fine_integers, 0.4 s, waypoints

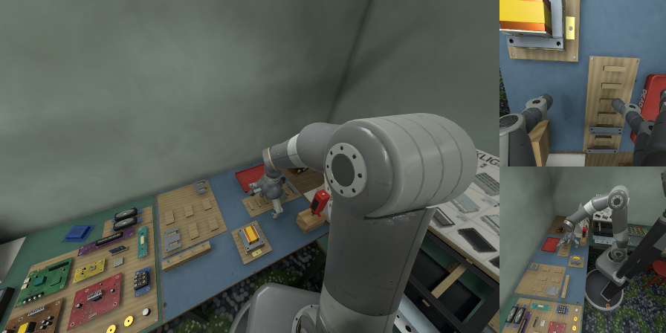R 474 178 86, 1 2 -100, 80 60 2, 103, tips 0 -64 176, 30 124 158, 0 62 178, -30 120 161. Base. Camera 21 173 735, 72 14 -68, 20 -98 0
47443,17763,8608,-14101,-28052,-398,10263,0,-6425,17618,3034,12354,15781,0,6168,17837,-3034,11996,16121,0,0,0

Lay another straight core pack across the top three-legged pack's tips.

60759,12553,5234,-14153,-28152,-347,10357,0,-6489,17612,3034,12515,15637,0,6230,17832,-3034,12568,15659,-8,2,2
